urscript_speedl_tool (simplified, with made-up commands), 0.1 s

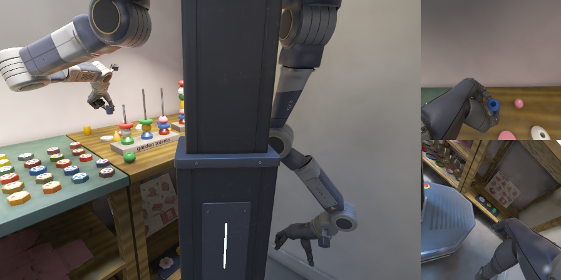R 300 625 599, 0 100 0, -80 0 60, 96, tips 15 -12 123, 21 106 124, 4 106 125, -13 107 122, -28 104 102. L -484 201 1039, 20 85 49, 92 1 -38, 16, tips 15 -24 124, 15 -65 125, 7 -45 63, -10 -43 56, -22 -42 51. Base. Camera 1172, 0 32 95, 100 -1 0

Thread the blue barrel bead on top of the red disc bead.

right: speedl(in_tool([0.000, 0.000, 0.000, 0.00, 0.00, 0.00]), a=5)
right: rq_move(0)
right: set_thumb([0.000, 0.000, 0.000])
right: set_index([0.000, 0.000, 0.000])
right: set_middle([0.000, 0.000, 0.000])
right: set_ring([0.000, 0.000, 0.000])
right: set_little([0.000, 0.000, 0.000])
left: speedl(in_tool([0.005, 0.105, -0.038, -0.38, 0.01, 0.61]), a=5)
left: rq_move(253)
left: set_thumb([0.000, 0.000, 0.000])
left: set_index([0.000, 0.000, 0.000])
left: set_middle([0.000, 0.000, 0.000])
left: set_ring([0.000, 0.000, 0.000])
left: set_little([0.000, 0.000, 0.000])
set_base([0.000, 0.000, 0.00])
